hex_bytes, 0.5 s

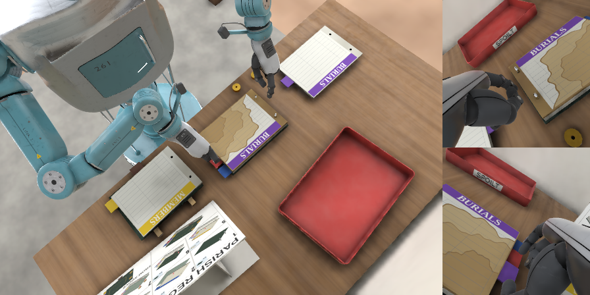R -127 849 301, 15 98 13, 66 0 -75, 28, tips 16 17 106, 16 77 107, 6 44 74. L 22 823 505, -24 97 6, -65 -21 74, 0, tips 33 -78 94, 29 -110 121, 5 -40 64. Base. Camera 1711, -10 94 34, 99 10 0

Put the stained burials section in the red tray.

7E88138FA800800800B4D8008008008008008008008008007E97C68EE7FB7FC7E2FFF800800800800800800800800800800800800
